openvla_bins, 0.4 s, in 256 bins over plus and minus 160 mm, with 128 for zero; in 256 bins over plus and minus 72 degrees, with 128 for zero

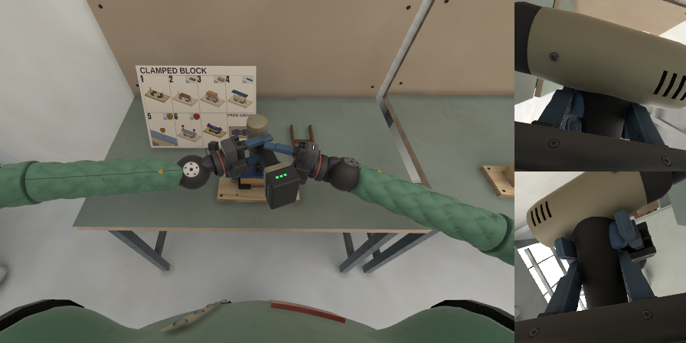R 25 -46 626, -97 -25 4, -16 71 69, 43. L 28 -67 650, 92 -33 22, -2 -59 -80, 54. Base. Head 0 54. Camera 1513, 0 -58 -82

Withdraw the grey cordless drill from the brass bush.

128 129 127 128 128 128 87 128 128 126 128 128 128 111 128 128 128 128 128
